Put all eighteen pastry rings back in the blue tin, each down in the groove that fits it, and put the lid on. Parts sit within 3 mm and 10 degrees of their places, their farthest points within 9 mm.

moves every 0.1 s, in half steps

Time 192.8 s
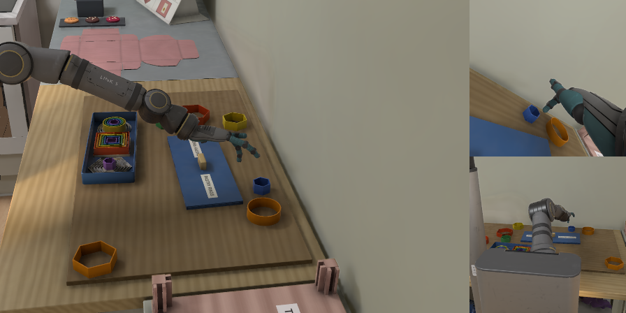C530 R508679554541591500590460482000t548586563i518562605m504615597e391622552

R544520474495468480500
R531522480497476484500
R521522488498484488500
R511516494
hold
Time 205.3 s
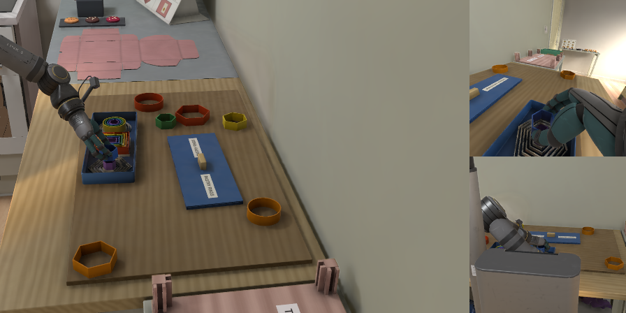C530 R433682569562578508512500401034t512515604i518562605m503562605e334606574

Rt502511498i499493499m501496499
R502500499501500502500
R502504499
R502506499501502504500
R501508497501502504500
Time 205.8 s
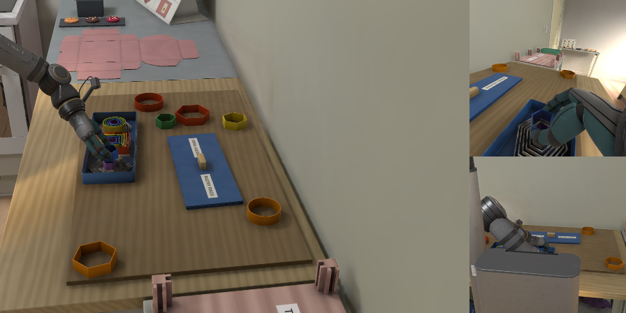C530 R433683569561579507512500401034t514515604i517562605m504562605e335606574

R501510497501502504500
R501512497
R501512497501500502500
R501512497
R501514497
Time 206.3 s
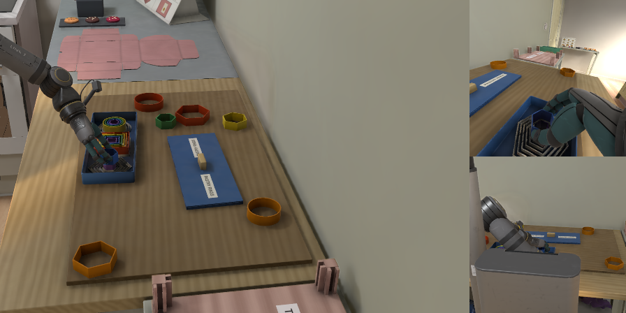C530 R433685569559580508511501401034t514515604i517562605m504562605e336607575

R501514497
R502514499
R502514499t500511498
R502514499
R501514497
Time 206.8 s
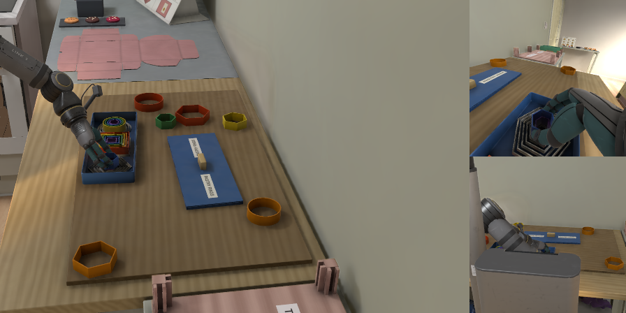C530 R433688569559580508511501401034t513515604i517562605m504562605e337608577

R501514497
R501512497e500512511
R502512499e496514514
Re495510510
hold
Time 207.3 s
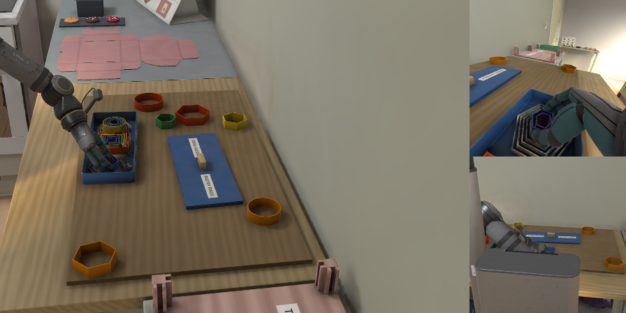C530 R433691569559580508511501401034t513515604i517562605m504562605e336611579

R499500498
hold
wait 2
Rt500506500i500496500m500498500
R502498499t499500500i500499500m500499500
Rt500499500i500501500m500501500
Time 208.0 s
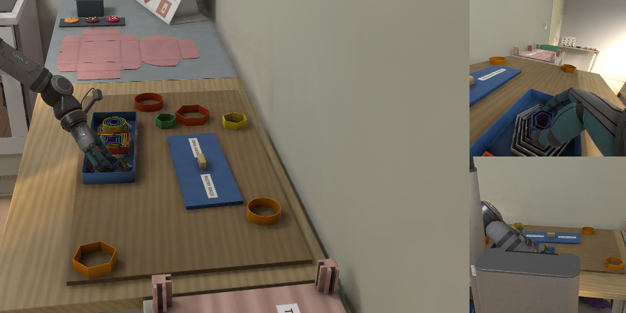C530 R433691569559580508511501401035t513514605i518562605m504563605e336611579

R502496499t500499500i500502500m500502500
R501496497t501498500i500503500m500503500
R501494497t500498500i500503500m500503500
R501490497t500496500i500504500m500504500
R501484497t500497500
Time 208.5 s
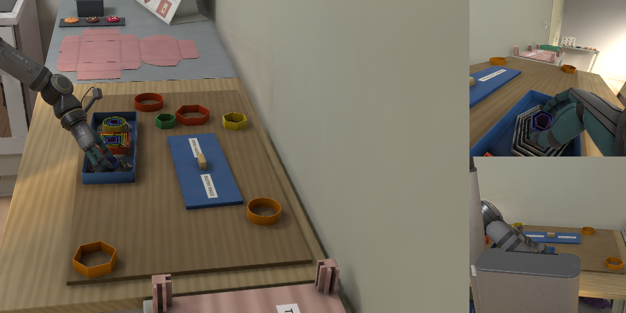C530 R433690569559580508511501401042t513512605i518566605m504566605e336610578

R501468497
R501456497t500499500
R501454497i500501500
R502462499m499501500
R502476499
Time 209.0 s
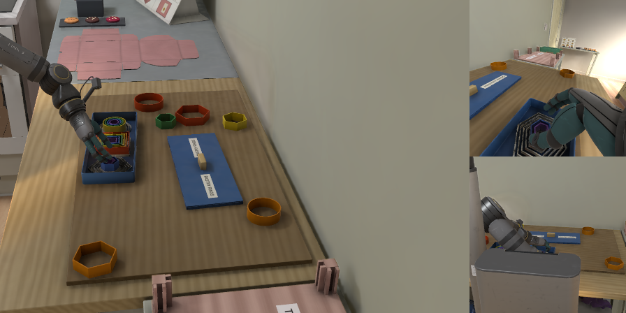C530 R433682569559580508511501401046t513510605i518568605m504568605e334606574

hold
hold
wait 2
Rt503502500i500503500
Rt525516499i501516498m500510502
Rt542535488i503534491m500529500
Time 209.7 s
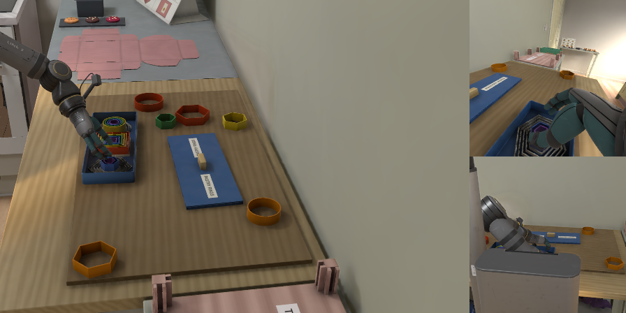C530 R433681569559580508511501401047t518512605i518573605m503571606e334606574

Rt543553473i504540484m500546490
Rt519561462i504536479m501548480
Rt493551464m501533481
Rt484531479m501514490
Rt488512493i500504495m500506494
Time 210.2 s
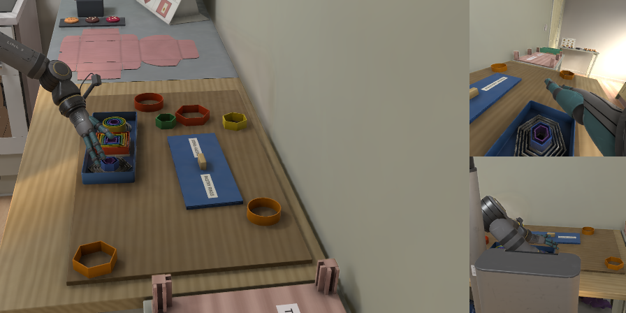C530 R433681569559580508511501401026t552583564i522618584m504626588e334606574

Rt495504498
Rt498501500i498491509m500490508
Ri498494508
Ri497486512m500489509
Ri498481512m500494504
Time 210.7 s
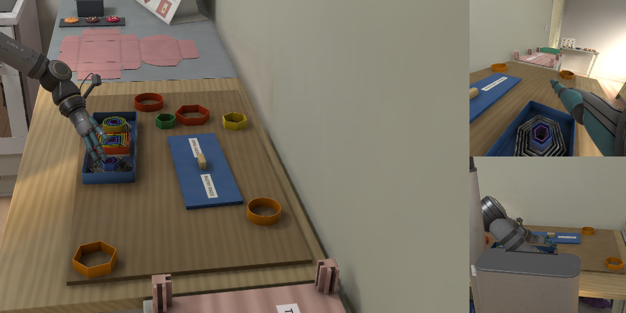C530 R433681569559580508511501401015t547587563i520612590m504618595e334606574

Ri499480512
Ri500479510
Ri500481506
Ri499486504
Ri499489502
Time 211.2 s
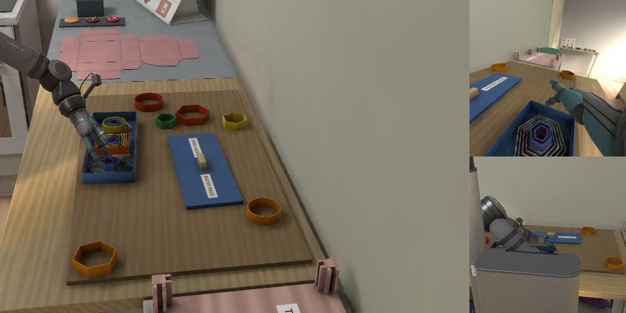C530 R433681569559580508511501401000t547587563i519580607m504615597e334606574

Ri499491501
Ri500494500
Ri500495500
Ri500495499
Ri500494499
R503500497i500495499
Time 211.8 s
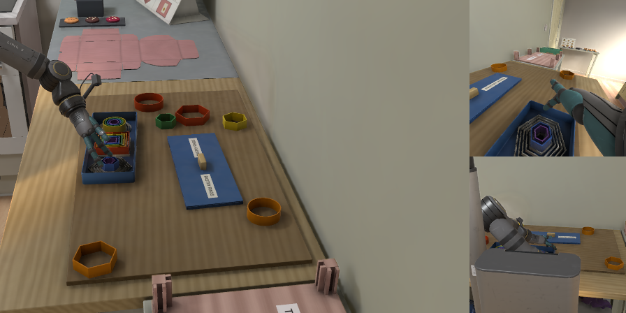C530 R433681569559580508511501401000t547587563i518567607m504615597e334606574

R512500492i500495498
R524500485498500501500
R548498472497496499500
R569498461494490496500
R591496446488484491500
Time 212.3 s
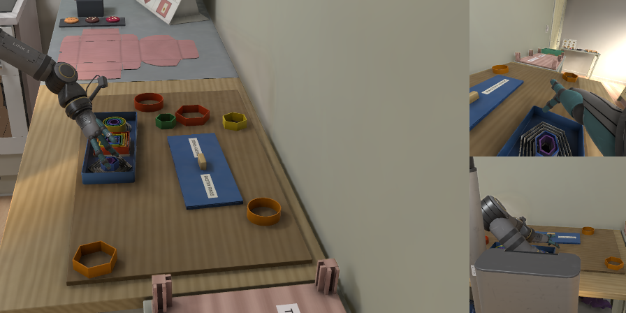C530 R439681566560580508513500401000t547587563i518562605m504615597e338607575

R607494437483476487500
R614490432478470485500
R614490432473466484500
R607490437469464485500
R602490440468464488500
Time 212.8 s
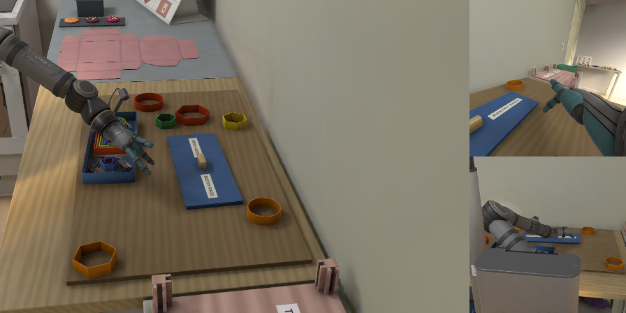C530 R461679553565575508532482407000t547587563i518562605m504615597e351616582

R597492444467464491500
R593492446468464492500
R588494450466464495500
R584496451465466498500
R581496452466466499500e574594499
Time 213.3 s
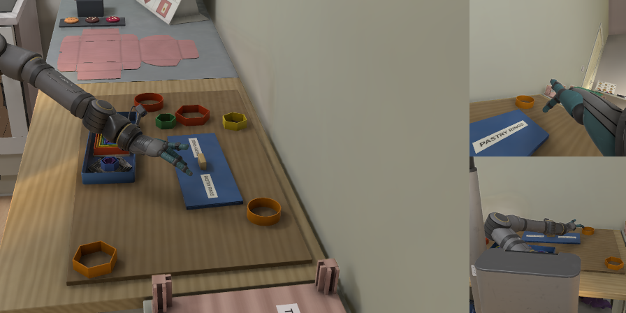C530 R480678542567574507552460424000t547587563i518562605m504615597e365631586

R579498455465466502500e574592488
R578500455465464504500e573588478
R576502458467464508500e573576466
R573504459467466509500e574556452
R571506462466466512500e573544442
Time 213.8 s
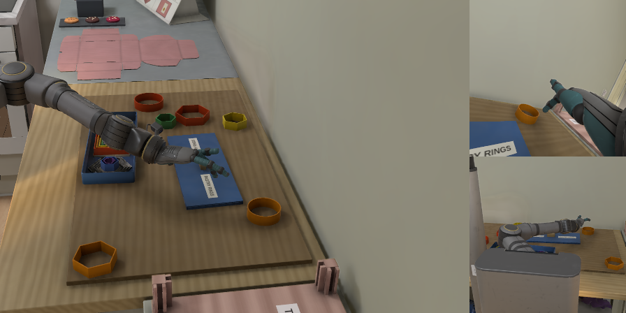C530 R496678533562578504569447450000t547587563i518562605m504615597e380647581

R568508463467466514500e570534435
R564512465469466515500
R557516469474468516500
R548518472478472514500
R536520481482480510500
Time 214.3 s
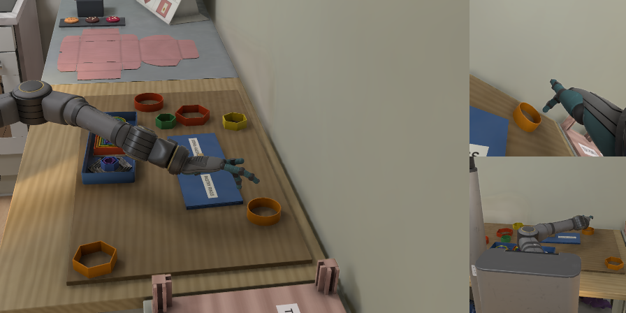C530 R507681527554584500582448477000t547587563i518562605m504615597e393652567

R522520486490486508500
R513516493495492504500
hold
hold
hold
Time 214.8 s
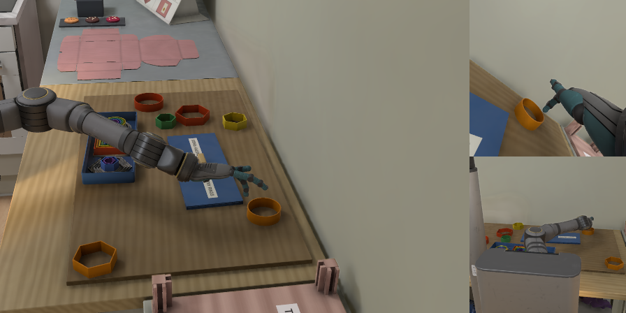C530 R511684525550587499586450487000t547587563i518562605m504615597e396653563

hold
R508508497
R516518498
R525532498
R529538498
R523540498
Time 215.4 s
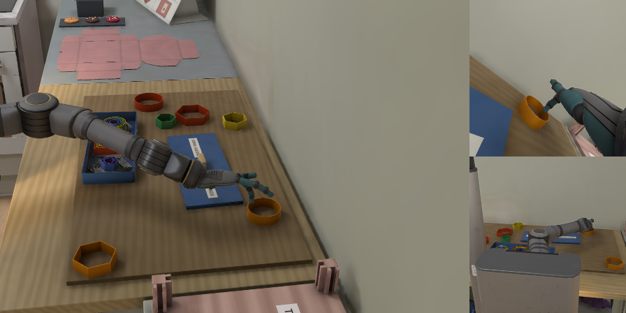C530 R515689524550587499586450487000t547587563i518562605m504615597e398655559

R512538498e505528485
R497534499
R488528496
R475516494
R463508492
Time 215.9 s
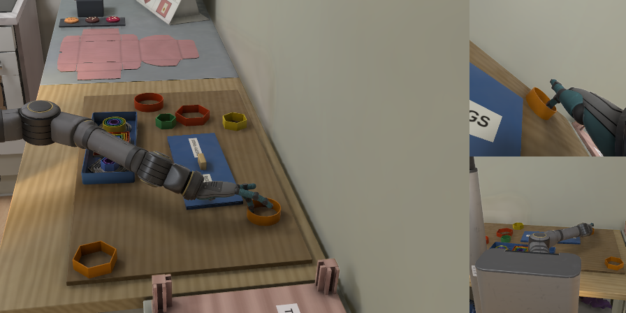C530 R514695524550587499586450487000t547587563i518562605m504615597e398660559

R452502491
R450500490
R447498489e477508538
R449498488
R449498488
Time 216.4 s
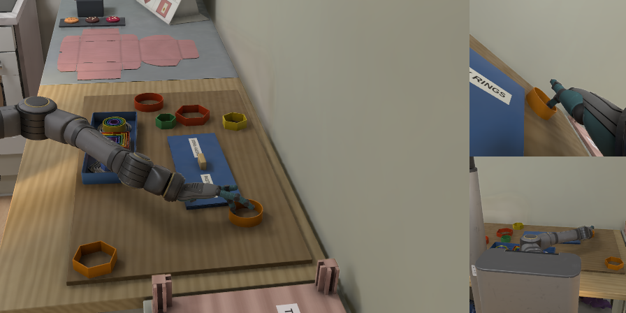C530 R503695522550586499586450487000t547587563i518562605m504615597e394661567

R452500490
R456500490
R464500494
R480494497
R495486498e497502503
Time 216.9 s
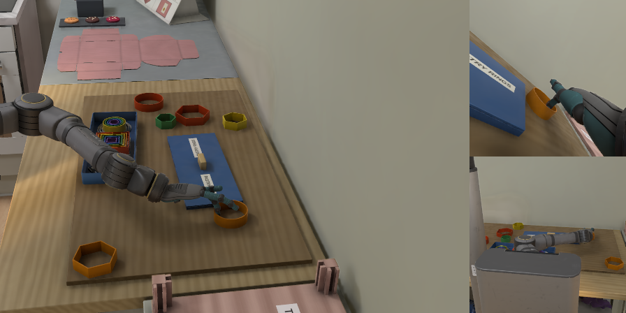C530 R496695521550587499586450487000t547587563i518562605m504615597e390661572

R504470499e502488499
R504452499e502480499
R502434499
R502424499
R501432497
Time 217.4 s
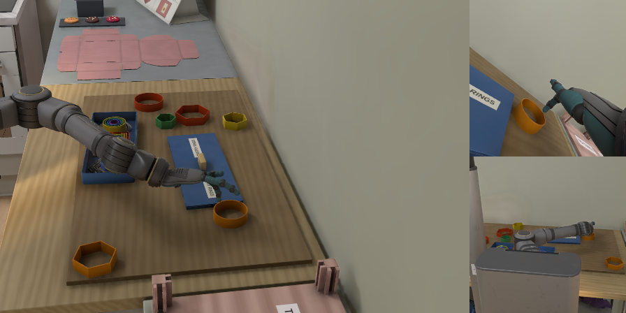C530 R497684521550587499586450487000t547587563i518562605m504615597e390656572

R501446497
R499466498
hold
hold
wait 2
Rt503498501i500502500
